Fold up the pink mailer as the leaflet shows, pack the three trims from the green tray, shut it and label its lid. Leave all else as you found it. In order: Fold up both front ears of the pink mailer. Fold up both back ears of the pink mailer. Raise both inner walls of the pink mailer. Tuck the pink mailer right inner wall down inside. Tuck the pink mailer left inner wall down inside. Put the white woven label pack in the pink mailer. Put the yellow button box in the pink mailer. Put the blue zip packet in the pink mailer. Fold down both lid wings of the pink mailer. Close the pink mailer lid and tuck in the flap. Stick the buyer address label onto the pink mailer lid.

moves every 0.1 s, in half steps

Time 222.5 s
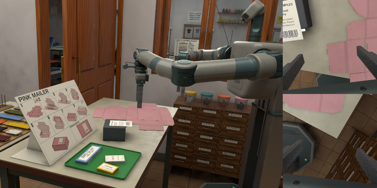C514 R577606686500600500494500600128e627539754 L502598578500600500494500600128e548540506

R502498499 L502498499
R502494499 L502494499
R504482499e497490499 L504482499e500486504
R503466497e497474499 L503466497e499470503
R503448497e497460499 L503448497e499454503
R504436499e497452499 L503436497e499444503
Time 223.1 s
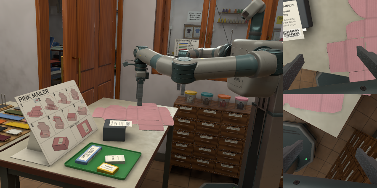C514 R577603686500600500494500600128e627535754 L502595578500600500494500600128e548536506

R502438499e497454499 L501438497e500446504
R502440499e497452499 L502440499e500444504
R502444499e497450499 L502444499e500446504
R501444497e497452499 L502444499e500446504
R501442497e497450499 L503444497e500446504
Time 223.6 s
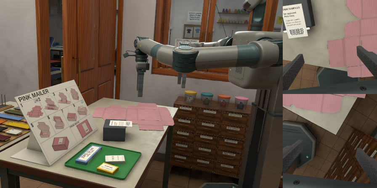C514 R577590686500600500494500600128e627524754 L502582578500600500494500600128e548525506

R501440497e497448499 L503440497e500444504
R502438499e497446499 L503440497e499442503
R502446499e497452499 L502446499e500448504
R504452499e497456499 L502452499e500452504
R504464499e499462498 L502462499e500460504
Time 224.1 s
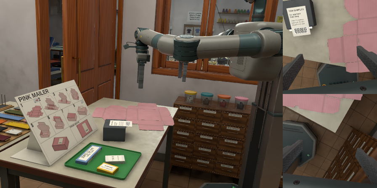C514 R577579686500600500494500600128e627513754 L502571578500600500494500600128e548513506

Re499476498 Le500472504
hold
hold
R501496497
hold
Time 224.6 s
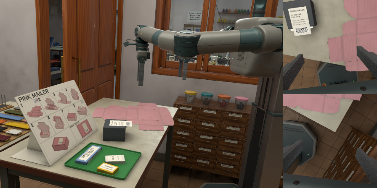C514 R577577686500600500494500600128e628509754 L502568578500600500494500600128e548510506

hold
R502494489496504500460 L505498496500500500495
R503486435475526490460 L516506492
R502474373452552480460 L528516489503500501495
R498460330434570471463 L537524486
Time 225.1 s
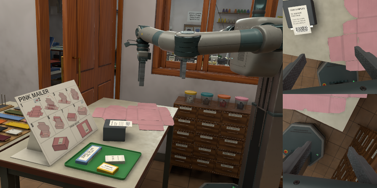C514 R577575678504599488506511599086e625514753 L504569577500600500494500600118e548511505

R496448312427578463460 L539526485503502501494
R494430314426580455485 L543526484502502499500
R493416321427580446500e471570473 L543528484502502499495
R489402333429576437500e471568473 L543528484
R483392346433572429500 L543528484502502499495
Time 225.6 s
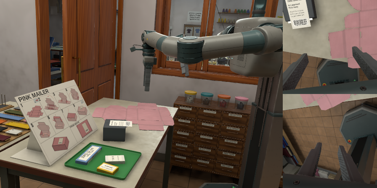C514 R576562642511578438563542565040e619529748 L512575574500600502495498600107e551516498

R477386359436568421500 L543528484504502499500
R472382374439564416500 L541526485504502499495
R465380389441560411500 L541526485
R459380402443554406500 L544528486503500501494
R453384415448550402500 L543528484503500501500
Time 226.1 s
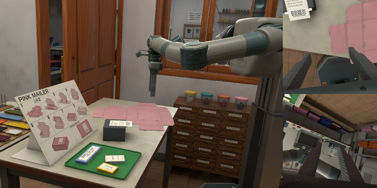C514 R569539617510538408598509515040e612541741 L520581571500600503496497600091e554521492

R447392426449544399500 L543528484503502501495
R440400437452540396500 L543528484
R435410445454536393500 L543528484502502499495
R429424454457532392500 L542526486
R427438459459528390500 L543528484504502499495
